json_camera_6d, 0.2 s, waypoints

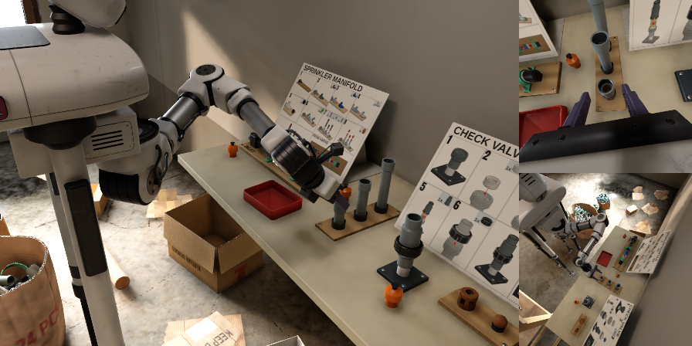R 184 65 1091, 53 45 71, 61 38 -70, 57. Base. Camera 664, 1 -88 -47
{"arm": {"position": [0.184, 0.065, 1.091], "rotation": [0.587, -0.806, 0.076, 0.610, 0.378, -0.697], "gripper": 0.057}, "base": [0.000, 0.000, 0.000]}

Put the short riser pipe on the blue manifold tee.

{"arm": {"position": [0.191, 0.072, 1.100], "rotation": [0.587, -0.806, 0.076, 0.610, 0.378, -0.696], "gripper": 0.057}, "base": [0.000, 0.000, 0.000]}
